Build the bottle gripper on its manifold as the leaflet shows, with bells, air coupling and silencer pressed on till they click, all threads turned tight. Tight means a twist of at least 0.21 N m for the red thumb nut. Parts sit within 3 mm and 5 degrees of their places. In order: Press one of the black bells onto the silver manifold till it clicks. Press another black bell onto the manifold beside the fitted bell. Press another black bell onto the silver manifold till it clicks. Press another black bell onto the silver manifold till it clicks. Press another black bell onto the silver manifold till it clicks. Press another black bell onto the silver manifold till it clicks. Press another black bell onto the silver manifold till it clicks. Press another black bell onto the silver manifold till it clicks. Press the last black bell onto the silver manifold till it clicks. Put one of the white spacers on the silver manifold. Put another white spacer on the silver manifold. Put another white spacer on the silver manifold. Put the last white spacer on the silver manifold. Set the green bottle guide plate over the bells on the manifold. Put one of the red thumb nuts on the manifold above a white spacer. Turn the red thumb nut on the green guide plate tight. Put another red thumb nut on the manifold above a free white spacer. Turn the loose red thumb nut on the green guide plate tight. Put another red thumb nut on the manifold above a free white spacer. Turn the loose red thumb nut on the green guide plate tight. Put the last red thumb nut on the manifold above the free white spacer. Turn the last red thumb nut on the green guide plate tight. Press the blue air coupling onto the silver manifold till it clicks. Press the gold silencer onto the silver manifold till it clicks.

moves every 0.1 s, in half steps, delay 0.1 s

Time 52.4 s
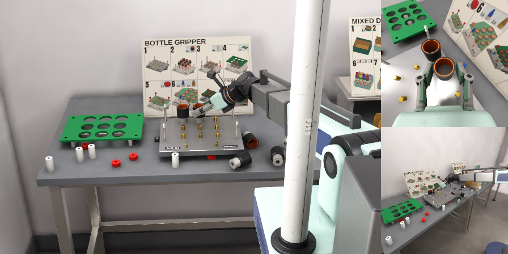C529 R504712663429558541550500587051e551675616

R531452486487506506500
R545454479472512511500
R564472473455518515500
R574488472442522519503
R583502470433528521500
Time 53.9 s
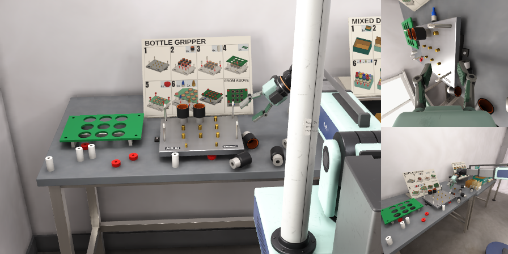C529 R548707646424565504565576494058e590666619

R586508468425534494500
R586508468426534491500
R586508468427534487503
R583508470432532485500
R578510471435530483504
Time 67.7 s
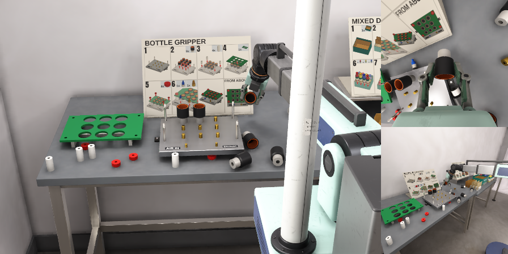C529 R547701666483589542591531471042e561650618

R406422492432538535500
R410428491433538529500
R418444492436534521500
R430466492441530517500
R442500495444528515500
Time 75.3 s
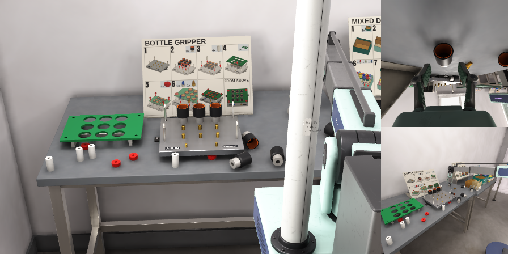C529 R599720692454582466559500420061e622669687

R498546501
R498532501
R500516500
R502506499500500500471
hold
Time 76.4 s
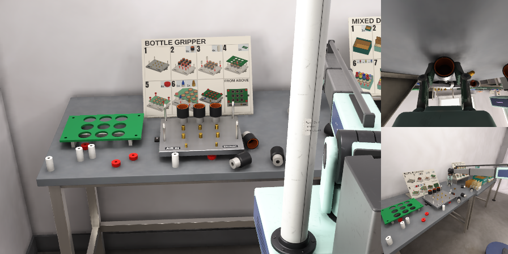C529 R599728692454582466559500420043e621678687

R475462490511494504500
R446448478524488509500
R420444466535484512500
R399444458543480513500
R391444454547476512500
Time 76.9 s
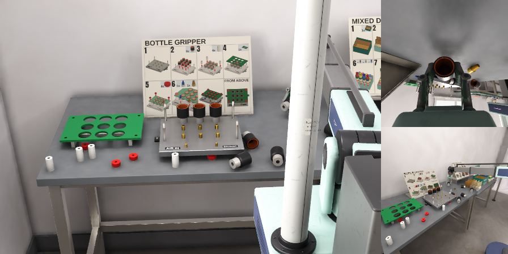C529 R589719689452584475565514425043e615670680

R390444453549474510500
R390444453549474510500
R390442453550476509500
R390442453551476506500
R388442454551474503500
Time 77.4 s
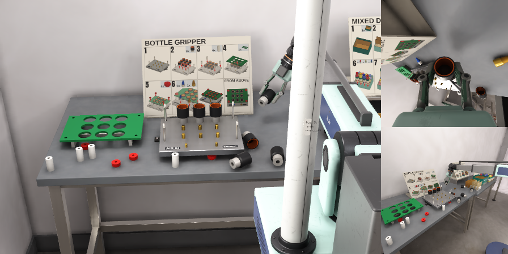C529 R565707679449586497575542449043e595658658

R388442454549474502500
R388442454550474499500
R390442453550476496500
R390442453551476495500
R390442453550476493500
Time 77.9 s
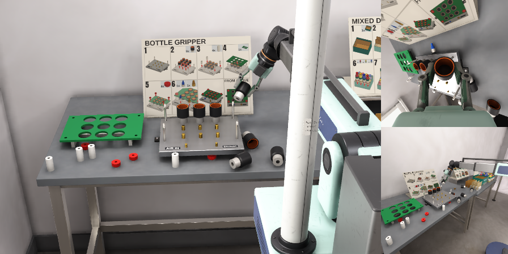C529 R541694669449584519582554483043e575648636

R390442453550478491500
R390440453550478488500
R388442451549478486500
R390442453551478485500
R391442454549480483500
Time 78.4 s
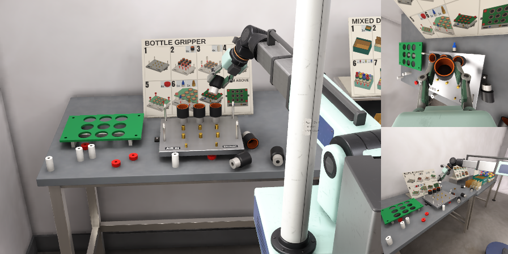C529 R517682659451577541587547517043e553640614

R394446455550482481500
R401462456545484479500
R410480461541484480500
R428510470537486481500
R446538478532488485500
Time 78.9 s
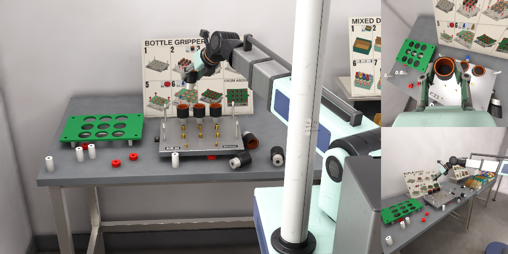C529 R495674650455567559588523541043e533637595

R466572485528490486500
R481598490522492489500
R493618495519494489500
R499624498515496490500
R500614500512498492500
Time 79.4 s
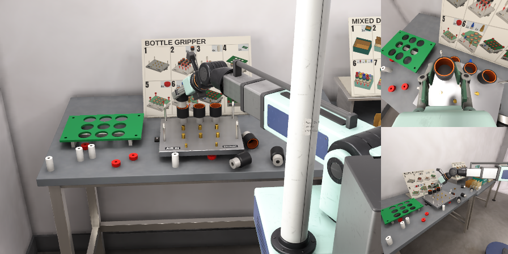C529 R489692648457559568587506549043e526654587

R500596500508498493500
R500560500
hold
hold
R502500499500500500500
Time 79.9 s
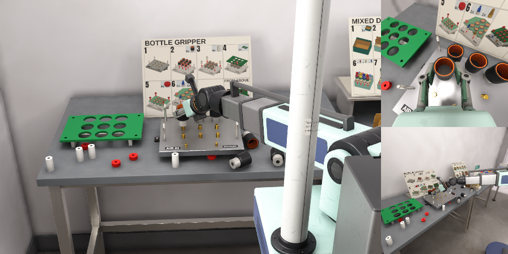C529 R489707648459558571586500550043e525670586

hold
hold
R500500500
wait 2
R500504500
R500510500
R500514500
R500514500
R500510500
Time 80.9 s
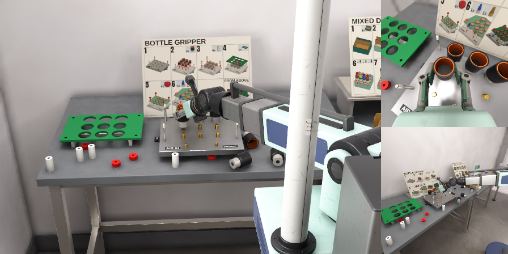C529 R489708648459557571586500550043e525671586

hold
hold
hold
R500508500
R500516500
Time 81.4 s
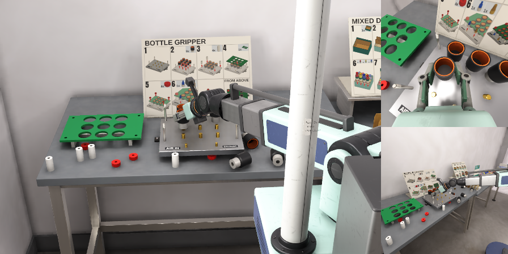C529 R489710648459557571586500550043e525672586

R500520500
R500520500
R500518500
R500522500
hold
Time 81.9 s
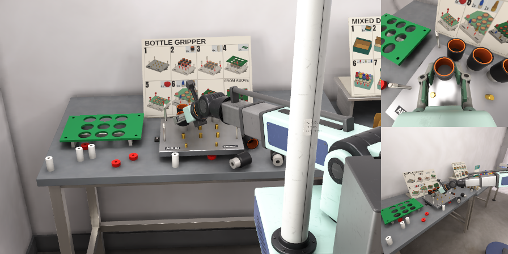C529 R489712648458556571586500550043e525675586

R498518501
R498506501
R498496501
R500492500
hold
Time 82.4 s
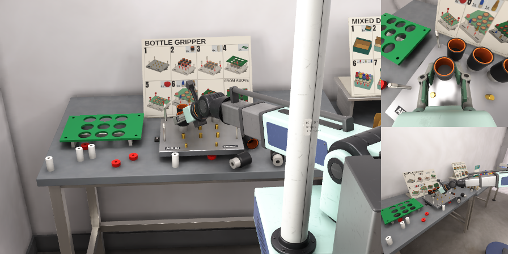C529 R489712648458557571586500550043e525675586

R500492500
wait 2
R500496500
R500500500501500502510
R500500500501500502508
hold
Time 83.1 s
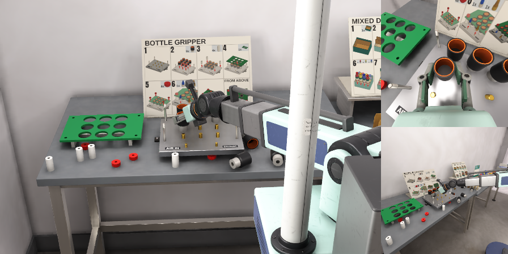C529 R489712648459557571586500550051e524674586

hold
R502498499
R503482495
R506460489499500498500
R515430487496500495500
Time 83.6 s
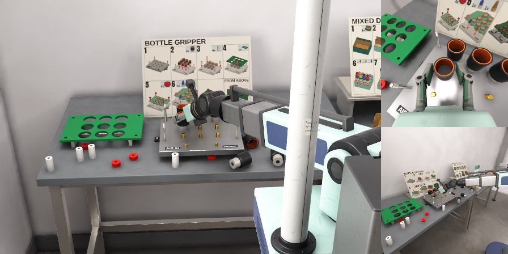C529 R490711648458557571586500550051e525674586

R526416488492500494500
R552434492484500490500
R578468498475500487503
R602498501470500481500
R616514505467500481500
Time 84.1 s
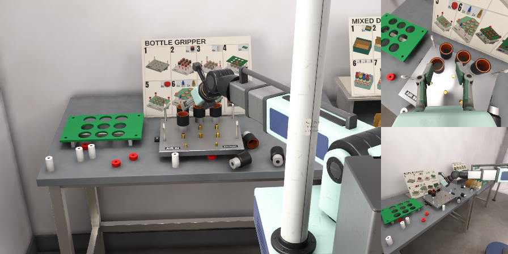C529 R500698646463567564586500550052e530659586

R623518504466500479500
R627522506465500478500
R629522504463500476500
R632522505463500476500
R632522505462500478500
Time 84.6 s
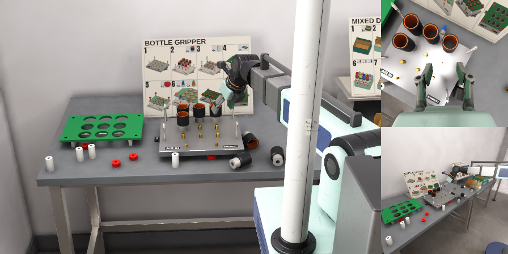C529 R526702646474586544586500551054e547653596

R632522505462500478503
R632522505463500476500
R630522503463500476500
R632522505463502476500
R632522505463502476500
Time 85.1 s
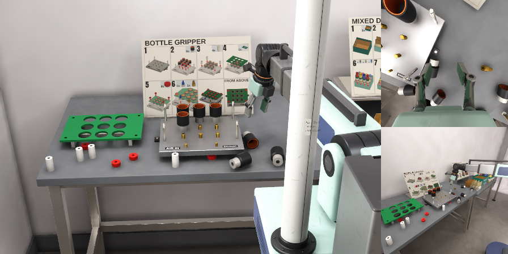C529 R554707647489598518586500551057e563651610

R632520505463500476500
R632520505463500476500
R632520505462500478503
R632522505462500478500
R632520505463500476500
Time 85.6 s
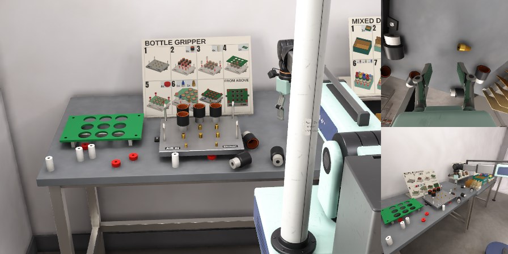C529 R583711647505599491586500551060e579653626

R632520505463500476500
R632518505463500476500
R629520504463500476500
R609516503469500479500
R583512504476500484503
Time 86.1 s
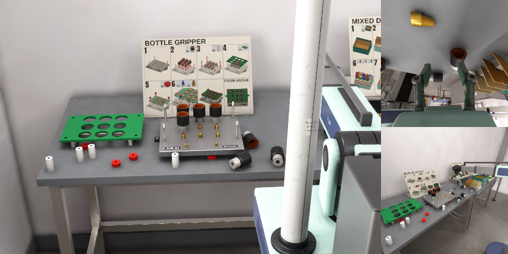C529 R611715647520591465586501551060e596660641

R549506502485500489503
R523504502492498494503
hold
hold
hold
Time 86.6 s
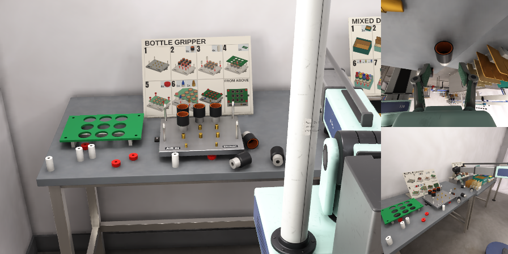C529 R619716648526586457586500551063e603665648

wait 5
R500516500
R500534500
R500552500
R500558500501502502500
R500548500
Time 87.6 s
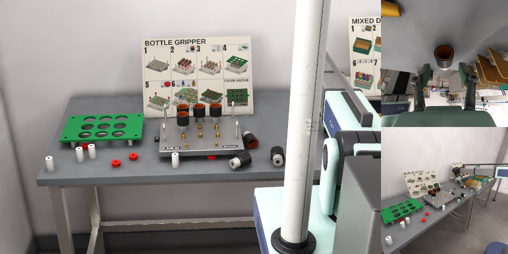C529 R619721648526586457586500551063e602669648

R500532500
hold
R500506500500500500469
hold
hold
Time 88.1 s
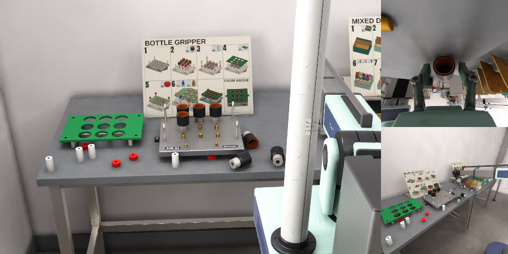C529 R619728648525587457586500551063e603674648

hold
hold
hold
R500496500
R494476500503500503500
R480456499507498505500
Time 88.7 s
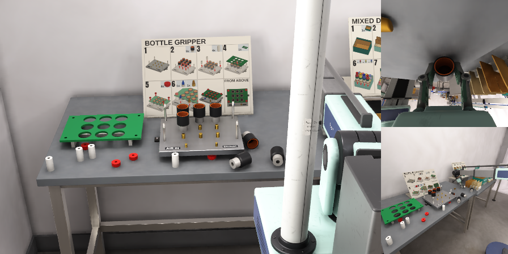C529 R619728648525587457586500551043e603675648

R449452499515498514500
R416460499523496523500
R391472500528496532500
R380476499533496535500
R372478500536496538500
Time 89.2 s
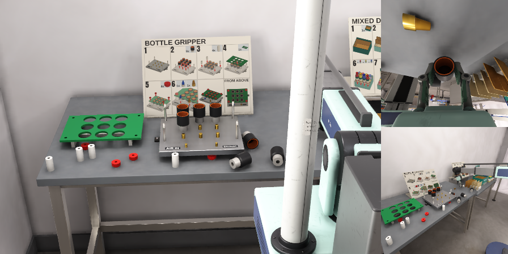C529 R607720648515593468585504553043e597664641

R368480498537494537500
R367478499537494537500
R367476499539494535500
R367476499540494537500
R367476499540494537500
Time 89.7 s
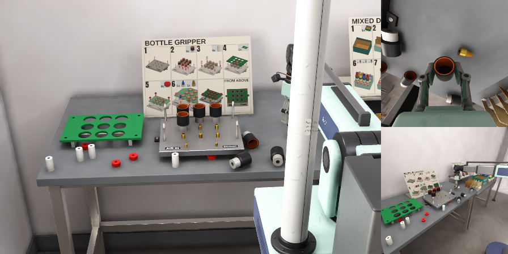C529 R579715648491599494581511558043e585657626

R365476498542494535500
R365476498540494534500
R365476498542496533500
R367476499542496533500
R367476499543496531500
